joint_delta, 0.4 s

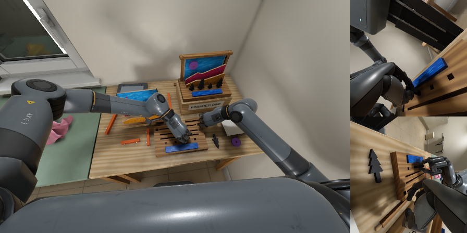R joints -8 46 -16 127 63 -62 -97, 463 -193 62, 64 7 -76, -35 91 -21, 8, tips 17 29 108, 25 64 109, 6 44 75, -13 40 66. L joints 72 38 -108 88 -22 50 31, 359 -75 61, -5 -51 -86, 89 37 -27, 0, tips 16 -37 122, 24 -55 125, 6 -45 63, -14 -43 56. Torso joints 638. Base. Head -4 57. Camera 119 -5 639, 54 -4 -84, -8 -100 0

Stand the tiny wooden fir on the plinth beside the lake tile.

R500500500500500500500501t500501500i500500500m500500500r500500499 L488485501470513524493500t506481493i498522489m500500500r500500500 B500500500
